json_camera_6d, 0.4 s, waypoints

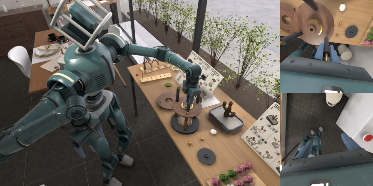R -192 204 734, 7 75 65, -51 59 -63, 97. L 289 45 1073, 7 75 66, 28 62 -73, 19. Base. Camera 1053, -7 -75 -66
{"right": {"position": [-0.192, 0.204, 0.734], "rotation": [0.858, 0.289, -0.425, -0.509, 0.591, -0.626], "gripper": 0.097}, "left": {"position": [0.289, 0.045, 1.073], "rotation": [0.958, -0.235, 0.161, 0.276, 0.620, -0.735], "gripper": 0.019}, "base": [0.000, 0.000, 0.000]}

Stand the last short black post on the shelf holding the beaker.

{"right": {"position": [-0.192, 0.204, 0.734], "rotation": [0.858, 0.289, -0.425, -0.509, 0.591, -0.625], "gripper": 0.097}, "left": {"position": [0.289, 0.053, 1.078], "rotation": [0.959, -0.233, 0.159, 0.273, 0.621, -0.735], "gripper": 0.009}, "base": [0.000, -0.001, 0.001]}
